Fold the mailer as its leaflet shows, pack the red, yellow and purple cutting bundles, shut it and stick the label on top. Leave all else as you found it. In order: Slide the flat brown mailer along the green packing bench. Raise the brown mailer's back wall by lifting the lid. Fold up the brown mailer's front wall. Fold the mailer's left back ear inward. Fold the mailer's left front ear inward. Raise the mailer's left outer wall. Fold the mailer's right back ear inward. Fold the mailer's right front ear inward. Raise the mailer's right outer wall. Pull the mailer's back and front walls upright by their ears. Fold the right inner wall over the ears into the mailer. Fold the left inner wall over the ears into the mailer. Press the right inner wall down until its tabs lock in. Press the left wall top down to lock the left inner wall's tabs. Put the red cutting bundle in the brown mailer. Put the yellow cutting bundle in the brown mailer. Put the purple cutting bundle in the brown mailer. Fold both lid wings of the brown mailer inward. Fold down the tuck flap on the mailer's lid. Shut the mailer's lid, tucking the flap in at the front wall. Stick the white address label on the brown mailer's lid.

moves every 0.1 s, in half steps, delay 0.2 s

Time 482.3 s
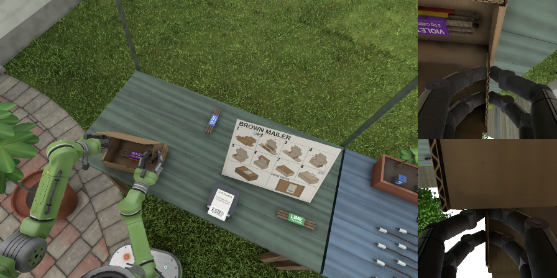C561 R452738362527507596404498527000t518493644i518506644m482506644r482494644e464721231 L396730372513578561402503518000t518509645i518493644m482492644r482508645e368704262

Lt500501500i500498500m500498500r500501499
Lt500505500i500493501m500493501r500506500
Lt500509501i500491502m500491502r500510501
Lt500511501i500491501m500492501r500511501
Lt500509501i500494501m500494501r500506501
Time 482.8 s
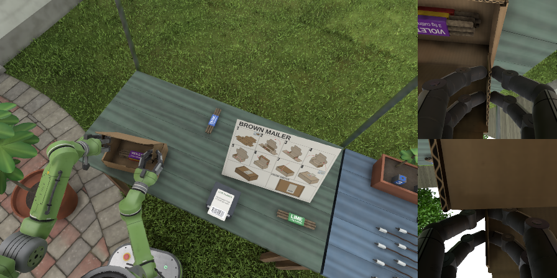C561 R452739362527507596404498527000t518493644i518506644m482506644r482494644e464721231 L396730372513578561402503518009t518513645i518489645m482488645r482512645e368704262

L496492496t500504501i500495501m500495501r500503501
L491464475500504500500t500500501
L483438454498510504500i500497500m500497500r500502500
L474434461493526513500t500499500i500498500m500498500r500501500
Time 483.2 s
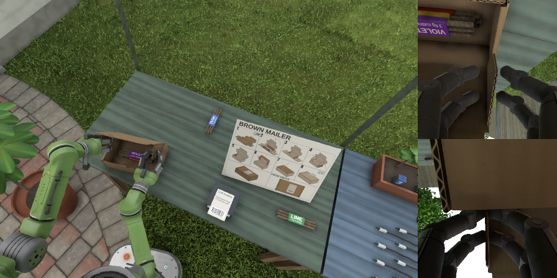C561 R452739362527507596404498527000t518493644i518506644m482506644r482494644e464721231 L396729371514578561402503518026t518523646i518481646m482480646r482521646e367703261

L470444483486542521500t500501500i500497500m500498500r500502500e506482543
Re500502498 L468452501479552526500e510486579
L467454509477556530500t500502500i500497500m500498500r500502500e508476593
Re500506498 L467454511477558532500e506462595
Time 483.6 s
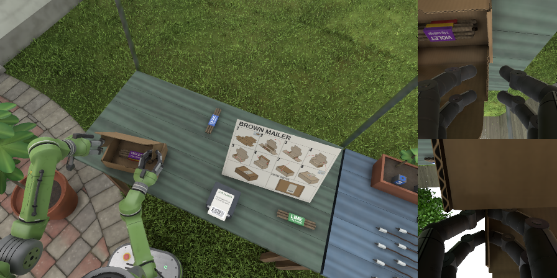C561 R451739362527507596404498527000t518493644i518505644m482506644r482494644e464722231 L391717364518583552408495540029t518523647i518478646m482478646r482522646e368699267

L467454511477560532500t500502500m500498500r500502500e503450589
L475454511481560530500m500498500e504446581
Re500504500 L484450514485560527500t500502500i500498500m500498500r500502500
L510448523496560522500r500502500
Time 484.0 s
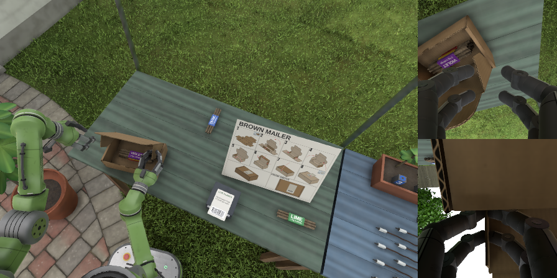C561 R451739362527508596404498527000t518493644i518505644m482506644r482494644e464721231 L384707366516594530436487576033t518525647i518476646m482476647r482524646e369690286

L537438534504562517500t500502500i500498500m500498500r500502500
L558436540511560511500
L570446537513556507500t500502500i500498500m500498500r500502500
L584468523511544507500e535482530
